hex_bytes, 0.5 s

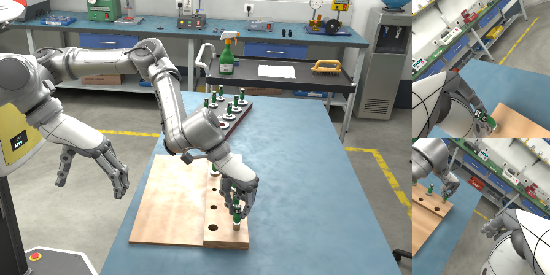R -207 433 637, 0 100 0, 99 0 -15, 104, tips 9 -10 133, 25 112 135, 7 113 135, -11 113 131. L 101 615 792, 4 100 -2, -88 5 47, 4, tips 16 -36 134, 19 -64 136, 7 -48 70, -11 -45 62. Base. Camera 694, 2 46 89, 100 -3 0

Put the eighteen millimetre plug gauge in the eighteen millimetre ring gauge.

80080080080080080000080080080080080080080080080080080080062B93F44C8037ED6C5FFF8008008008008008008007F37F47F37E87F7800800800
